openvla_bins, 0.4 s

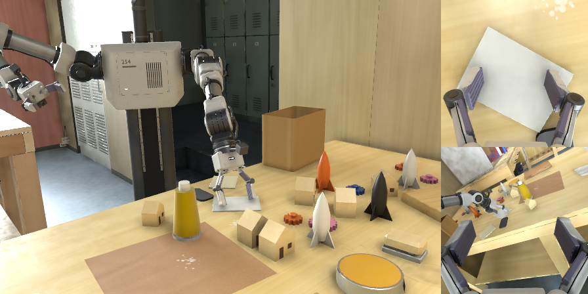R -528 -150 1192, 73 23 -64, -62 61 -49, 96. L 46 142 1044, 23 96 -18, -90 14 -41, 77. Camera 1225, -3 -96 -27

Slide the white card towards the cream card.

128 128 128 128 128 128 255 130 128 129 128 135 130 204
